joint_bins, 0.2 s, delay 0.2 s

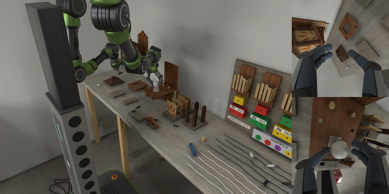R joints -35 33 57 20 -85 102, 562 102 998, 13 -31 -94, 35 -88 33, 55, tips 0 -37 145, 12 35 146, -12 35 146. L joints 19 -16 122 -2 -98 15, 443 380 1054, 62 42 -66, -54 -38 -75, 40, tips 0 29 146, 12 -28 146, -12 -28 147. Torso joints 824. Base. Camera -337 -1033 1711, 50 71 -50, 81 -59 -3

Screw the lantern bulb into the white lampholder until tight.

128 127 130 111 103 49 112 128 128 128 128 128 128 128 128 128 128 128 128 128 128 128 81 128 128 128 128 128 128 128 128 128 128 128 128 128
